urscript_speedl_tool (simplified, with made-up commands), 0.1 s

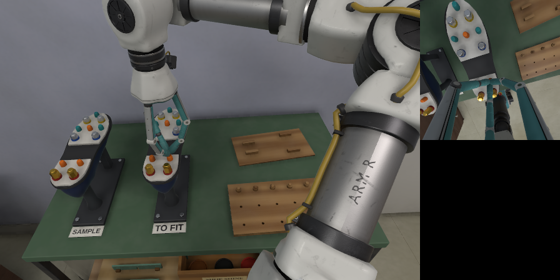R -119 396 412, -2 100 0, 69 1 -73, 0, tips 0 -6 199, 4 2 200, -5 2 200. Base. Camera 590, -4 67 74, 100 6 0

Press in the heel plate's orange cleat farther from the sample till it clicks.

speedl(in_tool([0.000, 0.000, 0.000, 0.00, 0.00, 0.00]), a=5)
rq_move(255)
set_thumb([0.000, 0.000, 0.000])
set_index([0.000, 0.000, 0.000])
set_middle([0.000, 0.000, 0.000])
set_base([0.000, 0.000, 0.00])
